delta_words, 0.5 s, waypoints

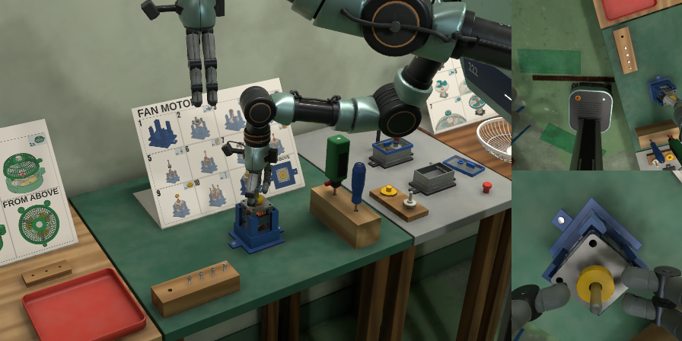R 14 851 1375, 1 100 1, 25 -1 97, 38, tips 0 -29 130, 12 26 131, -12 26 131. L -87 419 1039, 0 100 1, -20 -1 98, 126, tips 0 75 145, 12 -74 147, -12 -74 147. Base. Camera 964, 1 49 87, 100 -1 0

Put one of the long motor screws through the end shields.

R left 6 up 43 tipaway 0 open 1t500500499i500501500m500501500 L right 0 tipaway 0 B500500500
